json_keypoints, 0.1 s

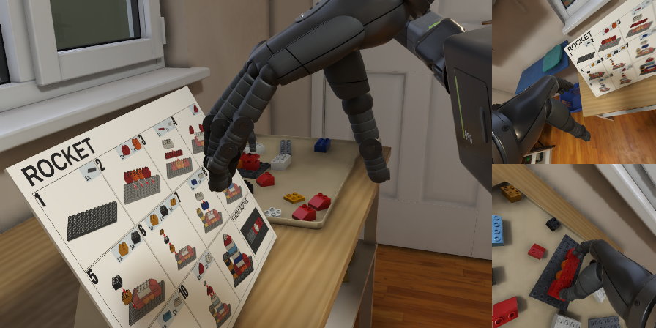R 550 -346 61, -8 3 -100, 95 -30 -8, 81, tips 15 -2 124, 24 95 125, 6 93 124, -10 40 66, -21 39 60. L 397 423 278, 0 0 -100, -100 0 0, 96, tips 15 12 123, 21 -106 124, 4 -106 125, -13 -107 122, -28 -104 102. Base. Camera 401 788 406, 10 -94 -32, -99 -10 -3
{"right": {"points": [559.7, -348.6, 181.0, 502.3, -330.2, 65.5, 598.2, -360.8, 57.2], "thumb": [15.1, -1.9, 124.2], "index": [23.5, 95.3, 124.8], "middle": [5.9, 93.0, 124.2], "ring": [-10.1, 40.1, 65.7], "little": [-20.9, 39.1, 59.6]}, "left": {"points": [397.7, 423.3, 398.3, 339.5, 423.2, 278.4, 455.5, 423.3, 278.2], "thumb": [15.1, 12.0, 123.1], "index": [21.1, -105.7, 124.2], "middle": [4.0, -106.2, 125.3], "ring": [-12.5, -106.9, 121.6], "little": [-28.1, -104.4, 102.2]}, "base": [0.0, 0.0, 0.000]}

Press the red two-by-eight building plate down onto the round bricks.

{"right": {"points": [555.3, -349.0, 189.6, 493.0, -328.6, 76.6, 590.7, -359.7, 64.3], "index": [23.6, 95.4, 124.7], "middle": [6.9, 98.2, 126.7], "little": [-21.3, 39.1, 59.9]}, "left": {"points": [399.5, 422.8, 398.5, 341.4, 422.7, 278.6, 457.4, 422.7, 278.5]}, "base": [0.1, 0.0, 0.000]}
